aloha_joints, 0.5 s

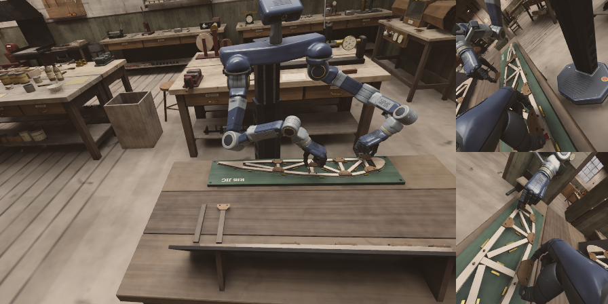R joints 19 44 -59 92 52 -77 -18, 462 35 89, 0 0 -100, 37 93 0, 34, tips 15 13 124, 15 78 126, 7 45 63, -10 42 56, -22 41 51. L joints 64 61 -76 74 95 -99 -97, 431 305 61, 1 0 -100, 28 96 0, 35, tips 15 -11 124, 15 -77 125, 6 -45 63, -10 -43 56, -22 -42 51. Torso joints 629. Base. Camera 1238 -440 807, -81 9 -58, 19 98 -10
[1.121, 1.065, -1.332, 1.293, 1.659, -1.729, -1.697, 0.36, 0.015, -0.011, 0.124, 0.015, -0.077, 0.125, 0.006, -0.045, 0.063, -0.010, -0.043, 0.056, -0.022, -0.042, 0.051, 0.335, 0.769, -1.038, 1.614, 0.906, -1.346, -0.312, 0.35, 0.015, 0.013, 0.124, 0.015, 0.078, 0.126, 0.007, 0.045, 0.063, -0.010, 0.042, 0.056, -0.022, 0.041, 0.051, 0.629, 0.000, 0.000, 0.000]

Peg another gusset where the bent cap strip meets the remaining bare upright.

[1.255, 0.973, -1.341, 1.382, 1.632, -1.638, -1.854, 0.20, 0.015, -0.025, 0.123, 0.016, -0.063, 0.123, 0.006, -0.045, 0.063, -0.011, -0.042, 0.056, -0.022, -0.042, 0.051, 0.350, 0.734, -1.053, 1.596, 0.889, -1.316, -0.344, 0.20, 0.016, 0.028, 0.123, 0.017, 0.063, 0.123, 0.007, 0.045, 0.063, -0.010, 0.042, 0.056, -0.021, 0.041, 0.051, 0.630, 0.000, 0.000, 0.000]
